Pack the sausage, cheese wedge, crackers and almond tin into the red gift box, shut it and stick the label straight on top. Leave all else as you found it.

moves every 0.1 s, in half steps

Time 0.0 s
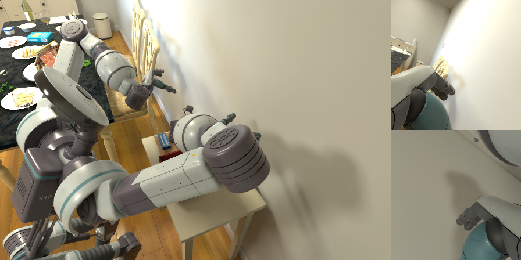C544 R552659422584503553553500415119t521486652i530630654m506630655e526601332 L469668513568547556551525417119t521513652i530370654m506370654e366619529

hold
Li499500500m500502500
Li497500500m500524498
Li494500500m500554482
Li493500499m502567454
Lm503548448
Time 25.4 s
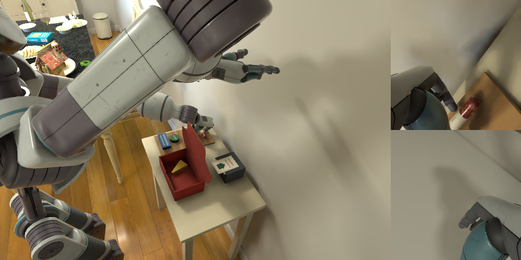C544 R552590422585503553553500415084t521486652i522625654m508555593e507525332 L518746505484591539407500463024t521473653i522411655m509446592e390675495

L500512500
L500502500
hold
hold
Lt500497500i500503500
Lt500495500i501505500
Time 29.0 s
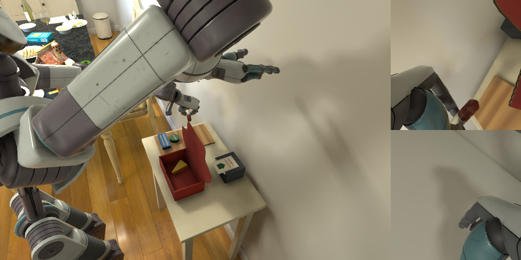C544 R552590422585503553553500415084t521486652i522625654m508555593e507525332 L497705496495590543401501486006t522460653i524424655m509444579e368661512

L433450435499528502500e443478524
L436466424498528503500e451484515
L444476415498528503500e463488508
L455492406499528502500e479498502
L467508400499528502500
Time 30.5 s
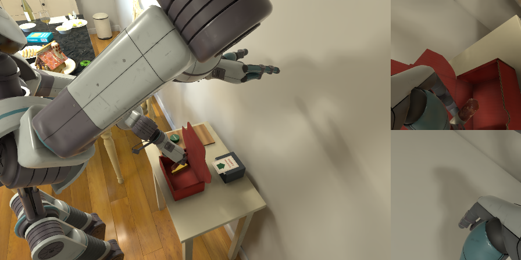C544 R552590422585503553553500415084t521486652i522625654m508555593e507525332 L489722428522590537415499553006t522460653i524423655m509444580e372674503

L513544463t501490497i501510497
hold
L499502497
Lt501494498i501506498
Lt501497499i501504499m500501501
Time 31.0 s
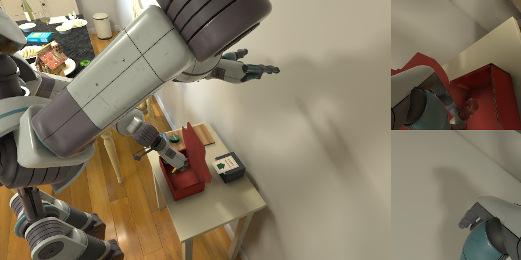C544 R552590422585503553553500415084t521486652i522625654m508555593e507525332 L490728423523590536416500554006t522460653i524424655m509444579e374678499

L502514501t501496499m500501502
L502536501m500501503
L500554500m500500503
L498564499e490520486
L500558500
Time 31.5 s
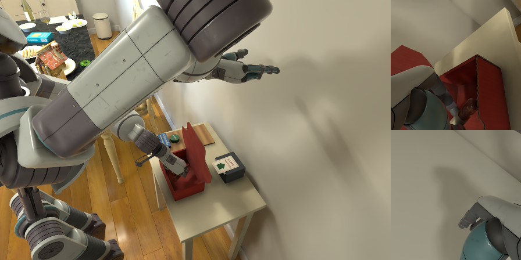C544 R552590422585503553553500415084t521486652i522625654m508555593e507525332 L491740424523590536416500554007t522461653i524423655m509445583e372682496

L500544500t500494499i500505499
L498534499497500501500i500506499
L498528499t500495499i500505499
L500520500500500500500t500498499i500503499
Lt501500500i501500500
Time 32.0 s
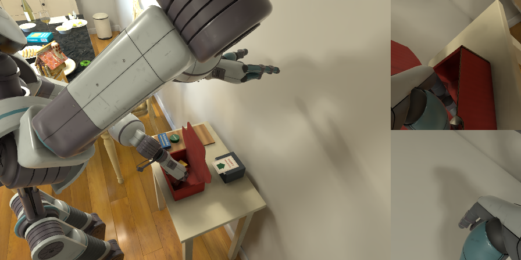C544 R552590422585503553553500415084t521486652i522625654m508555593e507525332 L491747423523591535416500554007t522461653i523423655m509445583e371685494

L500502500t500501500i500499500
Li500499500
Lt500501500i500499500
Lt500501500i500498500
Lt500505500i499494500
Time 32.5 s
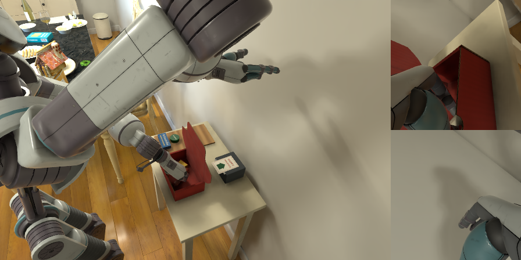C544 R552590422585503553553500415084t521486652i522625654m508555593e507525332 L491747423523591535416500554010t522463653i524421655m509445583e371685494

Li499494499m500501504
Li499494499m500502505
Lt500501500i500499500m500501505
Li500501500m500501504
Lm500500503
Lm500500503
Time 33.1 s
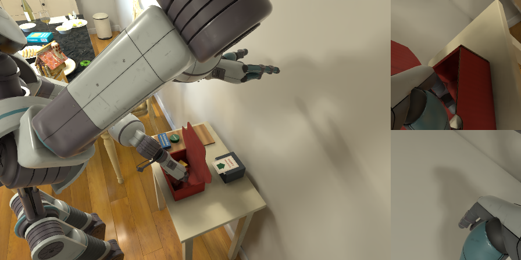C544 R552590422585503553553500415084t521486652i522625654m508555593e507525332 L491747423523591535416500554015t522467653i523416655m509447591e371685494

hold
Lm499499502
L500484500
L500454500
L499428504498496499500t499504500i499496500e509476518
L497416508495488497500t500507500i499493500e502478518
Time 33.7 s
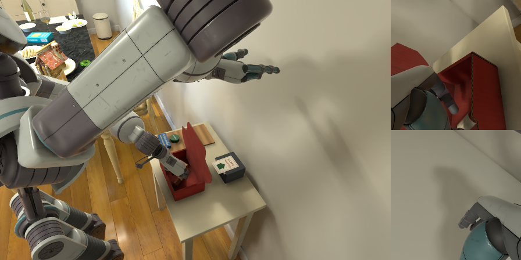C544 R552590422585503553553500415084t521486652i522625654m508555593e507525332 L491739424523591535415501553017t522468653i523416655m508446592e371682496

L494428513491480496500t500510500i499490500
L489458516487474494500t500511500i499489500
L487480523487468491500t500512500i499489500
L487486525487466491500t500512500i500489500
L486488527487466491500t500509500i500492500
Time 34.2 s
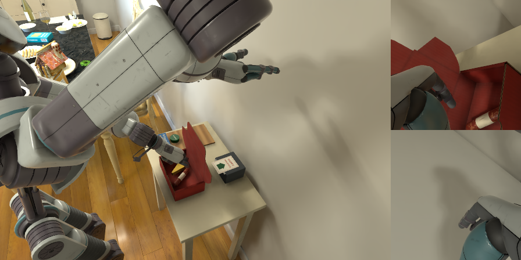C544 R552590422585503553553500415084t521486652i522625654m508555593e507525332 L488727429520593530405511530041t521484653i521399655m508446593e364685495

L484490528487466491500
L481490531487466491500
L481490535487466491500e456518487
L481490538485466490500e457516488
L480492540487466491500e457518485
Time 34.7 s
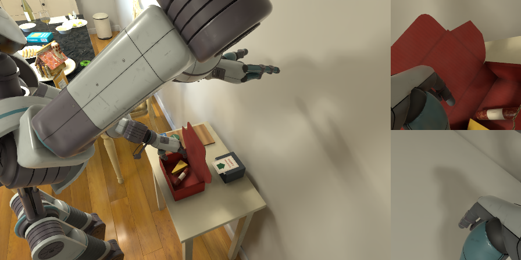C544 R552590422585503553553500415084t521486652i522625654m508555593e507524332 L483724436520595523402520500048t521489653i522395655m508446593e352691491

L477494540487466491500e458518483
L479492541487466491500e460514484
L478494543487466491500e461514483
L478494546487466491500e462514484
L478494546487466491500e465514483
